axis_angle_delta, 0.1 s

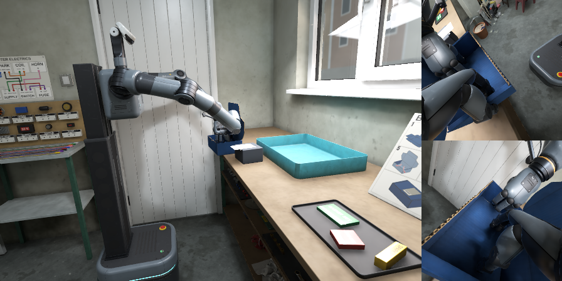R 605 -18 818, 8 2 -100, -3 100 2, 83, tips 16 -3 124, 28 96 125, 6 96 124, -13 40 67. L 562 118 830, -3 34 -94, -4 94 34, 5, tips 15 -32 121, 24 -53 121, 6 -54 120, -13 -42 57. Base. Camera 275 -1329 1192, 16 96 -23, 98 -18 -6

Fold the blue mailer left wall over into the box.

right position: -0.2 0.1 -1.8; rotation: 0.67 0.51 0.53 1.0; gripper: 6.8; thumb: 0.3 1.6 0.2; index: 0.0 -0.1 0.0; middle: 0.0 0.0 0.0; ring: 0.0 0.0 0.0
left position: 0.1 -0.4 -0.9; rotation: 0.57 0.79 -0.21 0.8; gripper: 0.0; thumb: 0.6 -3.3 -1.4; index: -0.1 0.8 -0.3; middle: 0.0 0.6 -0.3; ring: 0.0 0.0 0.0
